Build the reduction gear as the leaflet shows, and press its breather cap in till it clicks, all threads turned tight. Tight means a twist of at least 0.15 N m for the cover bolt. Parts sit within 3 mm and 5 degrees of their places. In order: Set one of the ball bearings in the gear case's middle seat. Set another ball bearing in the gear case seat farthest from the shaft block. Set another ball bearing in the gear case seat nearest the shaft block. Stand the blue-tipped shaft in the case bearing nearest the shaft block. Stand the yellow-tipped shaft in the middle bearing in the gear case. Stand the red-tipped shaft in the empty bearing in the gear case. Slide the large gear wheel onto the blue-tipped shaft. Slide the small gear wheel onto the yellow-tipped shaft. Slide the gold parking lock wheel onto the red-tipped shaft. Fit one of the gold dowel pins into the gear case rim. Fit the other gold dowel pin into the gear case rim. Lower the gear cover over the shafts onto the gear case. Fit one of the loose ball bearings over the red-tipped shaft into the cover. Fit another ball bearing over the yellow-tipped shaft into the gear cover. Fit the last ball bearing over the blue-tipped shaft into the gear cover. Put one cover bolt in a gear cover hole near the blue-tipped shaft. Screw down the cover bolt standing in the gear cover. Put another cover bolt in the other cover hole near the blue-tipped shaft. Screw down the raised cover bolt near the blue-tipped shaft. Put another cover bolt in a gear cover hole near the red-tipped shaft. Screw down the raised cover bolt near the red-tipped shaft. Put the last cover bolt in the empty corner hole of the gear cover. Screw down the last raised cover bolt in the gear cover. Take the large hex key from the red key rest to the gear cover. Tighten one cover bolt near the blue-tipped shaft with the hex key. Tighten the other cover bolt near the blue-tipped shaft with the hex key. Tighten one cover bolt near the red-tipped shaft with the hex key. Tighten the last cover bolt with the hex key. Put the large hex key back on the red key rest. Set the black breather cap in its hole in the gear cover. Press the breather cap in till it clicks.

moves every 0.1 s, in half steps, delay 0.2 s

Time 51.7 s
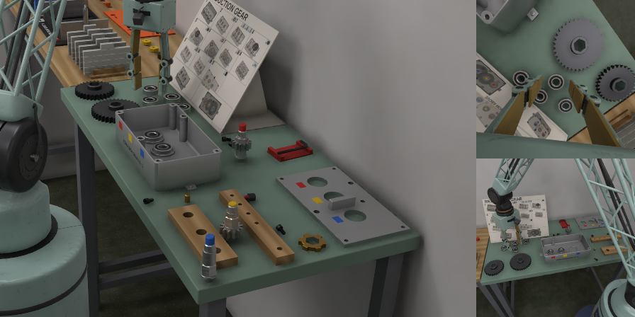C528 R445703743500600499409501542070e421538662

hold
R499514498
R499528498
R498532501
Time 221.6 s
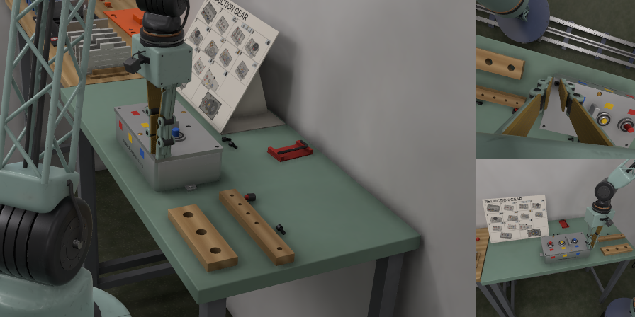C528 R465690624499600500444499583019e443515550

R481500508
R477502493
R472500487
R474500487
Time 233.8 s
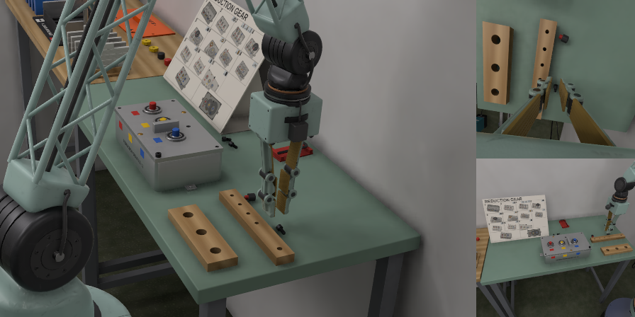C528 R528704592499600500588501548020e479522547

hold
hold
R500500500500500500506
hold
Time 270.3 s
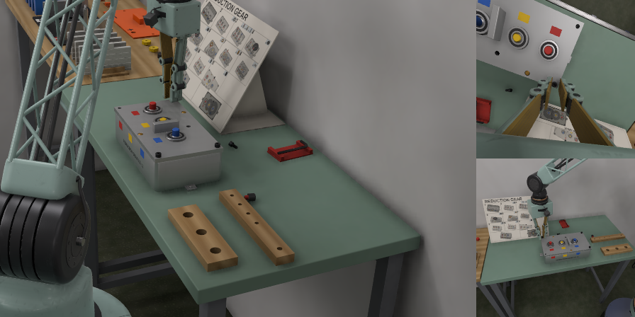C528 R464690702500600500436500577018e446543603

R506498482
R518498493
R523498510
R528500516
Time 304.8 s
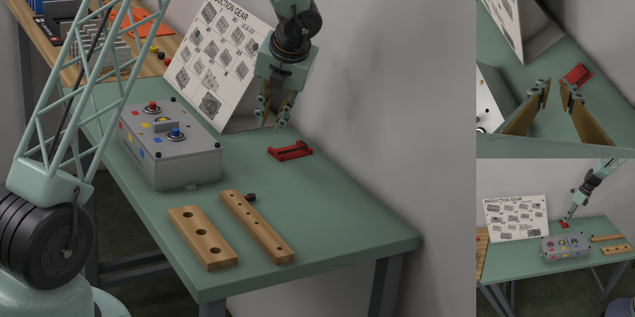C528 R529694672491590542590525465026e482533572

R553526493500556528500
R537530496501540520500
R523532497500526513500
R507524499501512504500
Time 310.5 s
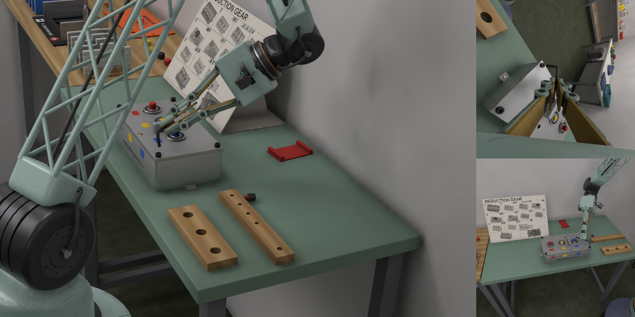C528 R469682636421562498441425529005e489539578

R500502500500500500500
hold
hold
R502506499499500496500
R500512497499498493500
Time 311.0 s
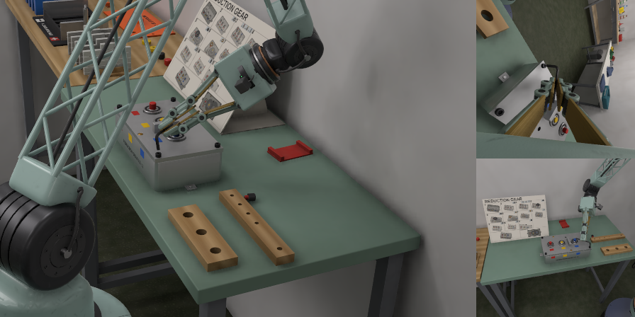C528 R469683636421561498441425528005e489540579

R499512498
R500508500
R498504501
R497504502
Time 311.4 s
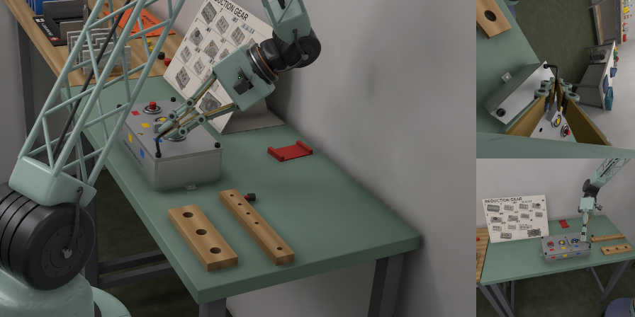C528 R469685636423564497438426528005e489540580

R497504505
R497502505503500500500
R500500500512502508500
R505498496522502518500
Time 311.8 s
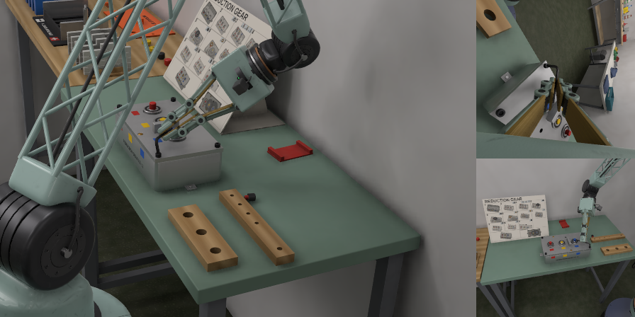C528 R469686636423563496438427528005e489541581

R511498491527504524500
R514498492523506523500
R512500493516510513500
R511504494505512503500
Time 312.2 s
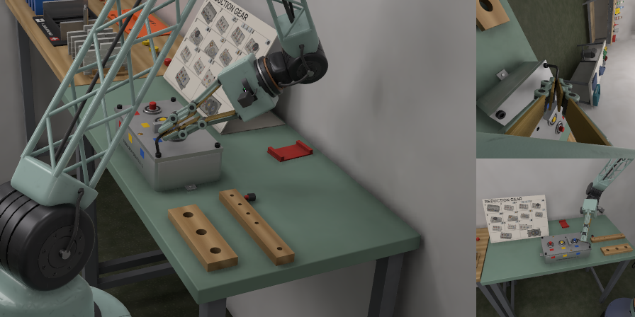C528 R470685635415552508450415518005e498544578

R506502495500510500500
R506500498499506498500
R502500499499504498500
hold
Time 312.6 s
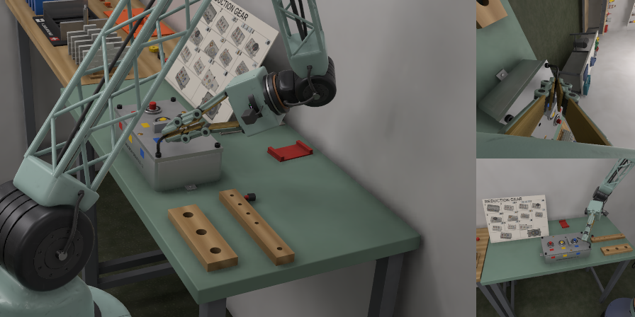C528 R472686633414548518455413518005e501544575

hold
R500500500498498501511
hold
R500500500500500500500
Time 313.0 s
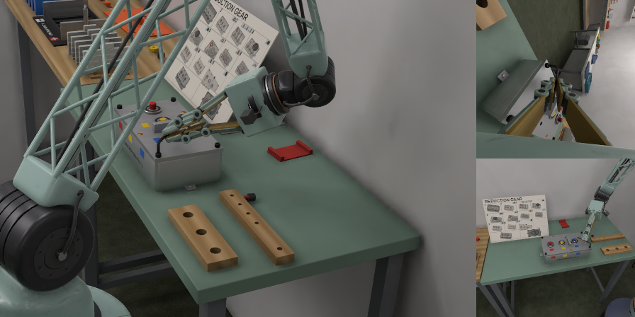C528 R472686633415549519454413519005e501543574

hold
hold
hold
R500500500499498498500
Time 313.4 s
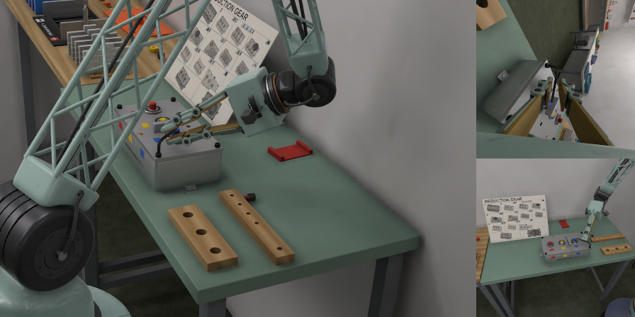C528 R472686633414549518455413519017e501544575

R496500501494494489500
R491498505487492480500
R490496503481494467500
R494496499481500457500
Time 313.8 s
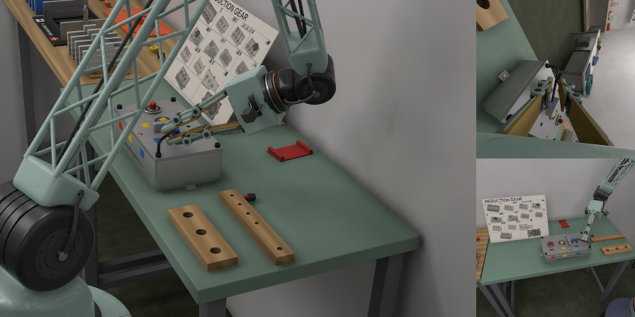C528 R472686633416551516452415520017e499542575

R491496495482502448500
R493498495482502445500
R491496495485500443500
R491494492487498442500
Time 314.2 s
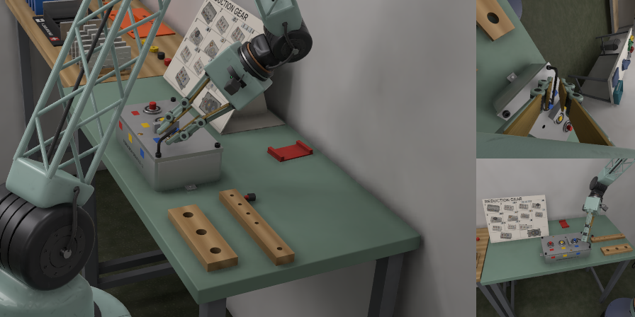C528 R470685633434575505430435530017e480531569

R489494493489498445500
R491496495492498448500
R490498490492496455500
R490498490493496459500
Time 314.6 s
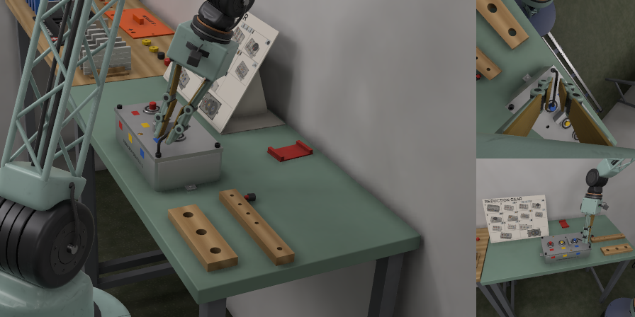C528 R468684632474596496409477534017e452519559

R496500495496498475500
hold
hold
R499498498
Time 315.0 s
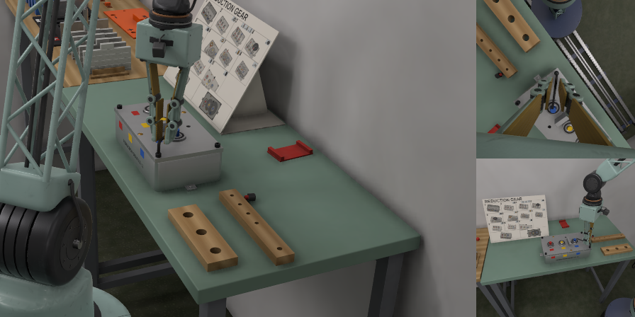C528 R466684630498600492406500533017e444517556

hold
hold
R499502498500498500483
R499500498
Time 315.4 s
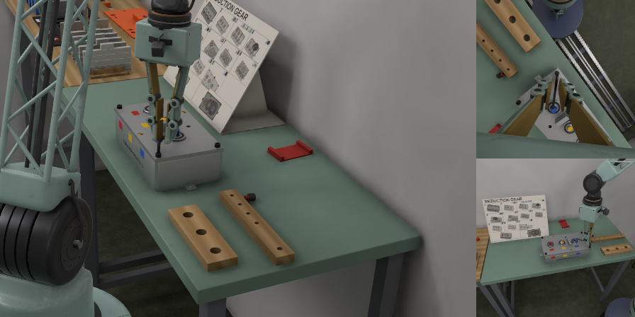C528 R466684630497600492406500533017e444517556

hold
R500500500502502499500
R499500496509508495500
R499498493516518495500
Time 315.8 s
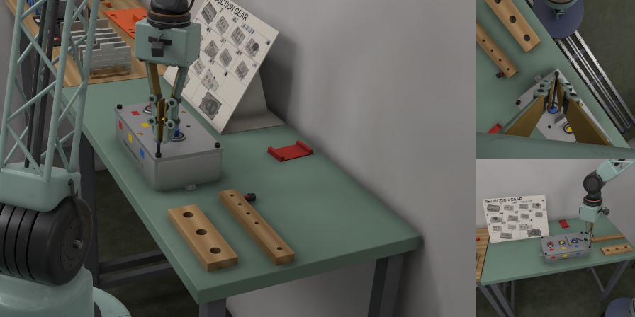C528 R466684630497600492405500532005e444517556

R502498493512528496500
R506500495502536499500
R508500497496538501500
R506500495498538501500
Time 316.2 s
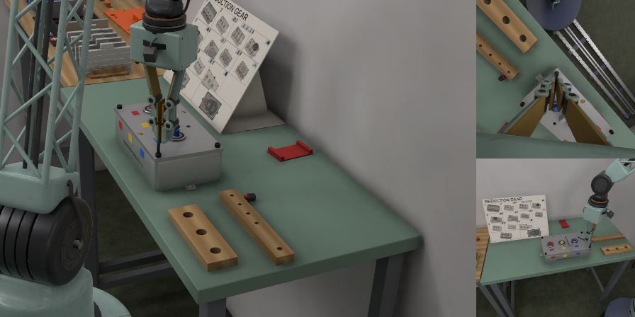C528 R466683629500600502412499547005e442514549

R505500493502540499500
R505500493499538498500
R503502498497524500500
hold
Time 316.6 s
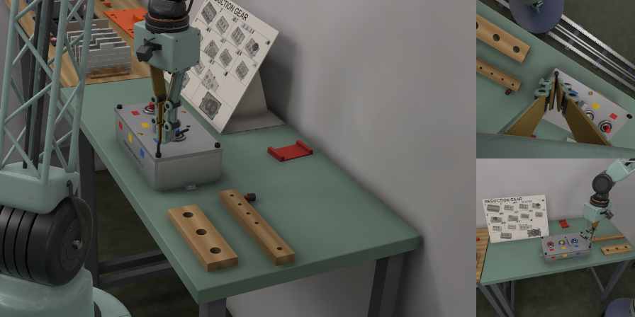C528 R467683628500600501429499570005e443514548

hold
R500500500500492500500
R498498501500486500500
R498496501500488500500
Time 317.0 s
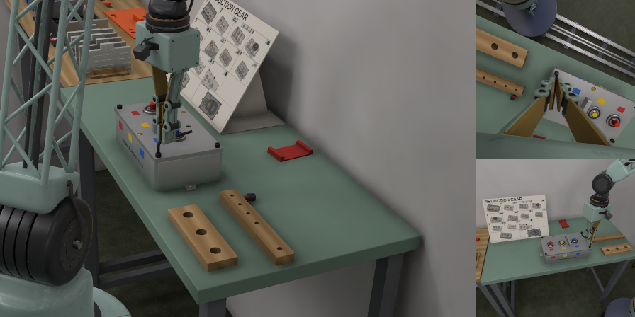C528 R468683628500600500433500574005e443514549

R498492501499492498500
R500488500
R501486502500498500500
R511478507500492500500
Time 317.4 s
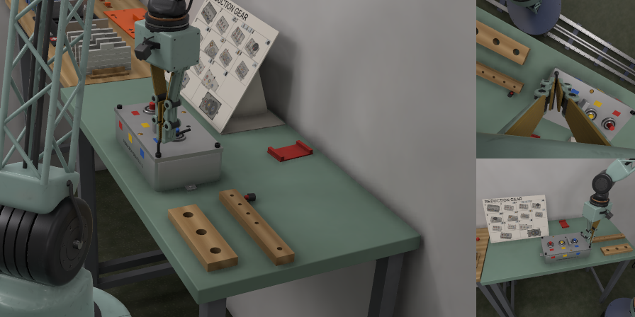C528 R467682628500600500427500569005e442514548

R520472515498484497500
R532480528495468491500
R544496542494450487500
R548506544490440485500
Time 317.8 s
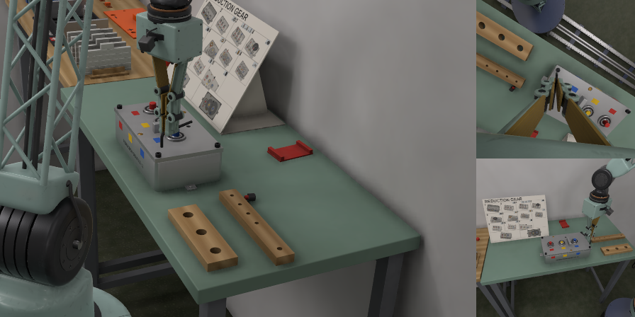C528 R470678629501600500423501564005e442514547

R545508541489438483500
R541508539489440483500
R540508537489442486500
R536510533490450487500
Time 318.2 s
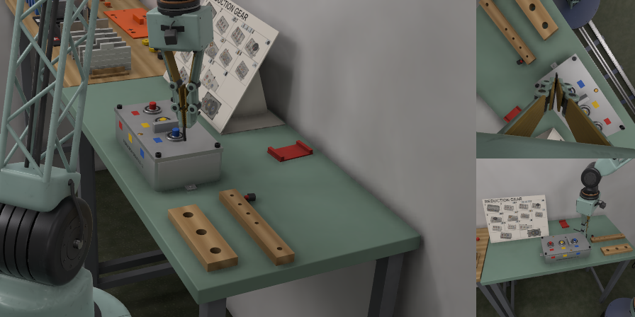C528 R479678638511599495404512526005e444517557

R534510529491460489500
R526508523494472492500
R521506519495480494500
R513506510498488497500
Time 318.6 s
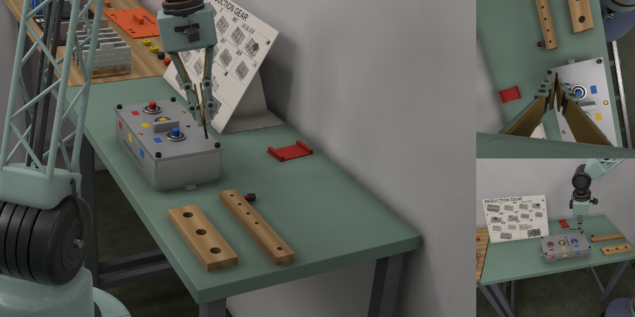C528 R488680646522597492403521485005e446521567

R507508505500494497500
hold
hold
R500500500
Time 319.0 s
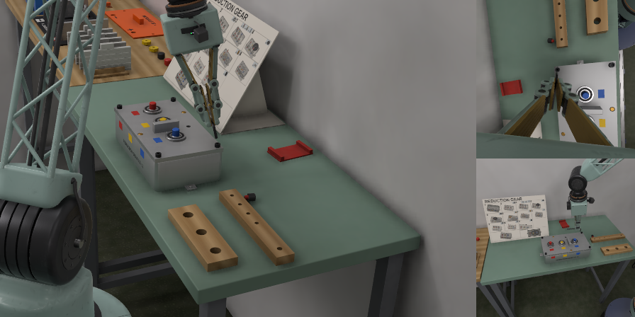C528 R491681648524597492405522477005e446522569

hold
hold
R504504489
R508508481
R506510485
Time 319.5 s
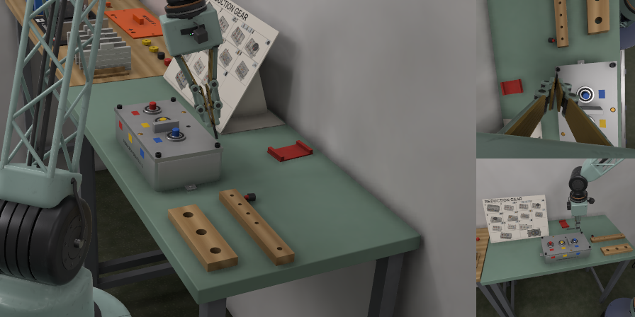C528 R491682648525597493405523477005e446522569

R502508496
R497506500
R494504502
R494504502
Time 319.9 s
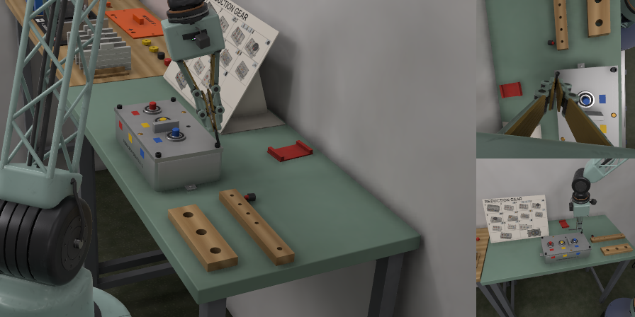C528 R492683646525597493405523477005e447522568

R496502501501500504500
R500502500505500516500
R508500497510502528500
R515498496512504534500
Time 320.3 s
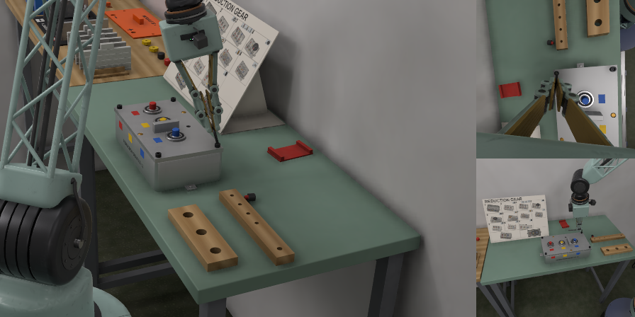C528 R491684646524597492405521477005e448522568

R518500496509508531500
R516504498502516519500
R510506500498524507500
R507504499497532500500
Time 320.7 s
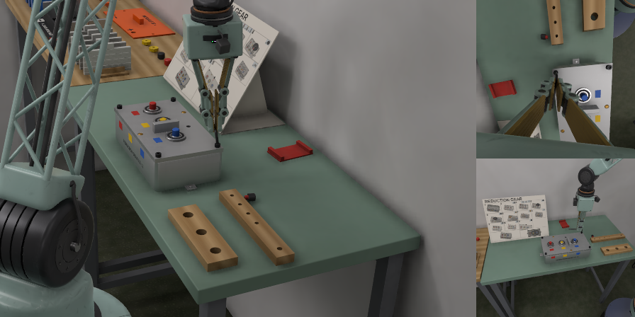C528 R493683645503600501402503480005e455521563

R507504499500536497500
R508502497502538499500
R508502497500540500500
R508502497497540500500
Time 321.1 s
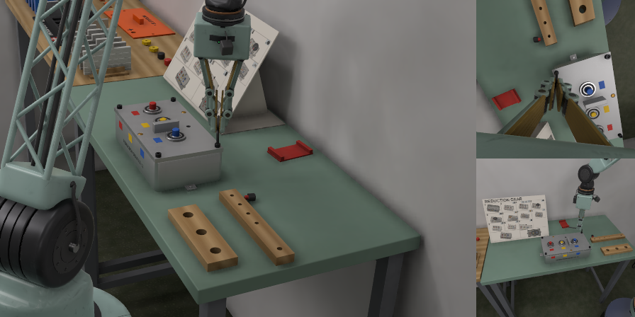C528 R495683646500600500400500502005e457522564

R508502497496538498500
R505502496497526500500
hold
R500502497497504500500
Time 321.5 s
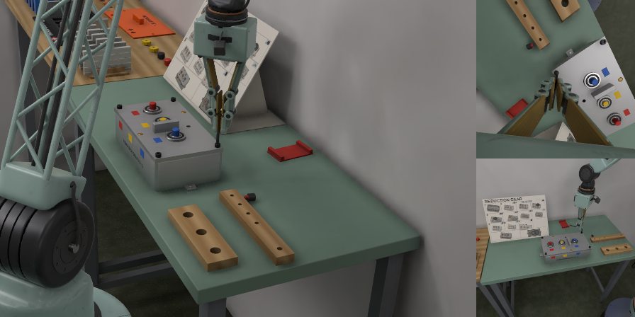C528 R497683645500600501405500530005e458522564

hold
hold
R499502498498494501500
R497500500498486501500
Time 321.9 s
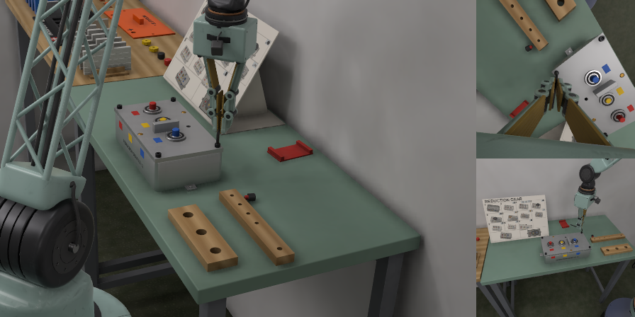C528 R497683645501600501406500533005e458522563

R497498500497488500500
R497494500497492500500
R499488498
R499482498
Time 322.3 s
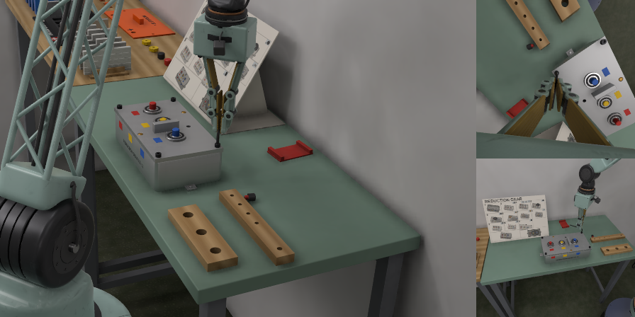C528 R497683645500600501403500526005e457522564

R495470504
R486458511500498503500
R462462530501492504500
R438476547499486506500
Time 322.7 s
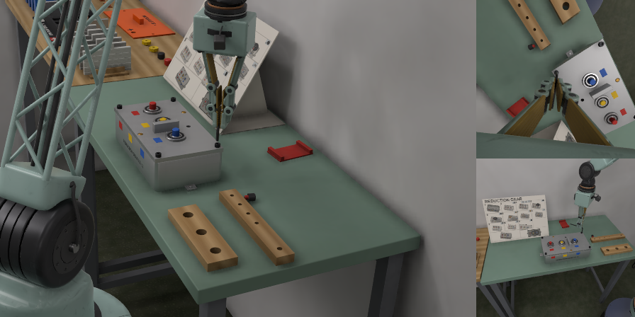C528 R496679645500600500403500525005e456521562

R422492559501480507500
R419504562503476510500
R419508562506474513500
R419510562507474515500
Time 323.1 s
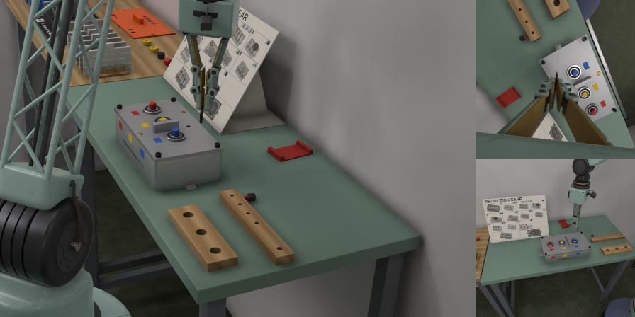C528 R484673654498600500401498516005e452521564

R419510565508474517500
R420510564508474517500
R419510562510474515500
R419508562508474514500
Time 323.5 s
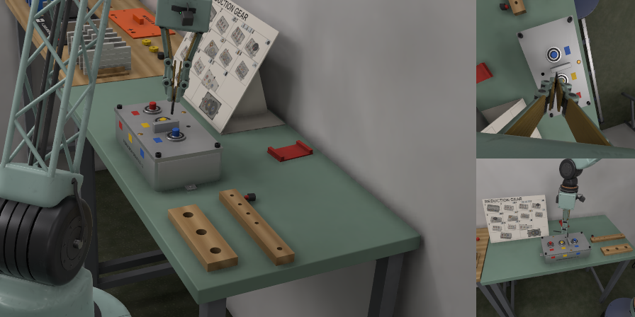C528 R464675670488599501401488493005e448526576

R419510562510476513500
R423510561510478513500
R433510551509482511500
R445508544507488509500
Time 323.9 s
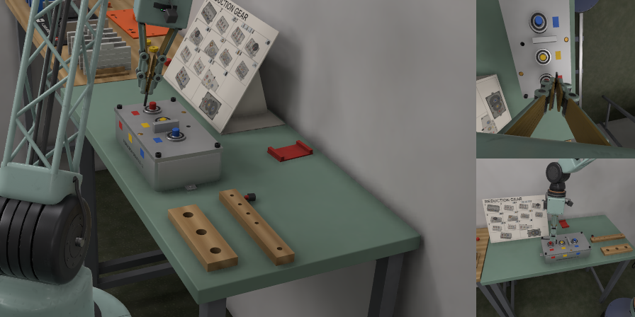C528 R449677681481598502405482476005e445529583

R459508532506492508500
R472506522504494505500
R483506514
R492506506502500503500
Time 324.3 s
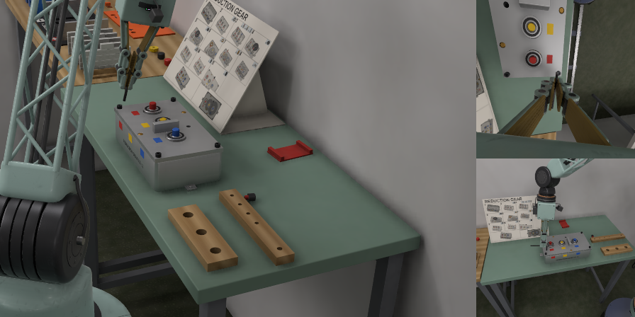C528 R436679691476597503409478464005e441534591

hold
hold
R500500500
hold
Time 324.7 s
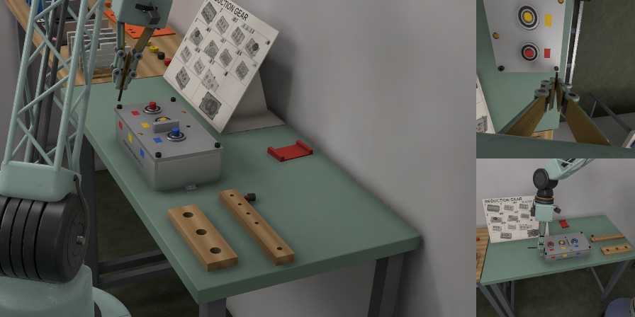C528 R434680693474597504410477463005e441534591

hold
R501504492506500501500
R502508483507502502500
R503506485507502502500
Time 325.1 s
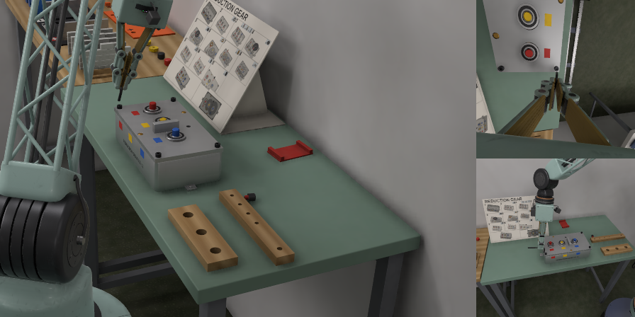C528 R434680693474596504410477463005e441534591

R503506495
R502506499
R503506500
R504502499
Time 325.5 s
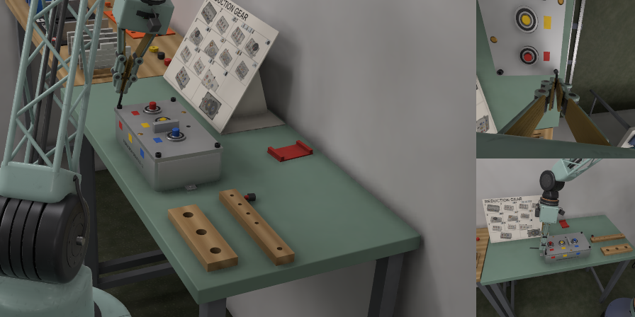C528 R435682690473596509410478463005e442532588

R504502499499500498500
R497502500496500485500
R490504500495500471500
R483504501494502464500
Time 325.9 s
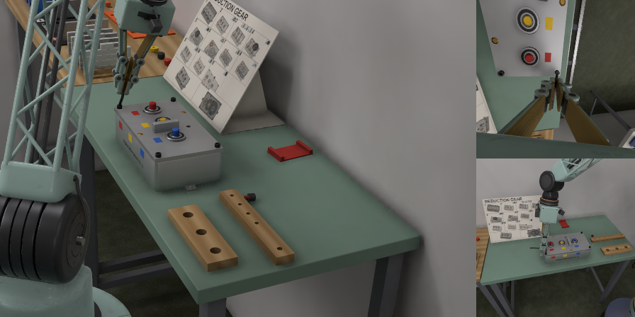C528 R435682690474596508409479463005e441532589

R483506501497508467500
R488508502501516482500
R498506501503524495500
R505502503504532502500
